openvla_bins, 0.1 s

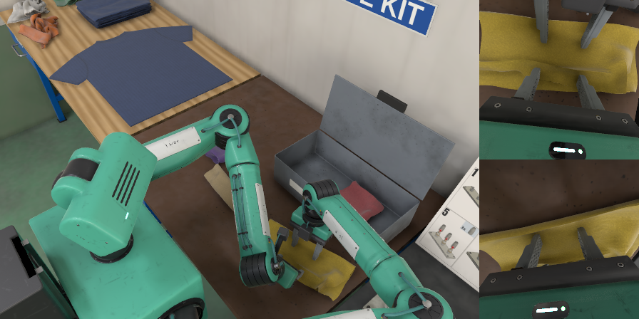R 186 253 1141, -9 79 61, 77 44 -46, 59. L 136 291 1102, 44 19 88, 74 47 -47, 61. Base. Camera 1012, -2 -70 -71

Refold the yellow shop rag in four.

128 128 129 128 128 128 137 128 129 128 128 128 128 134 128 128 128
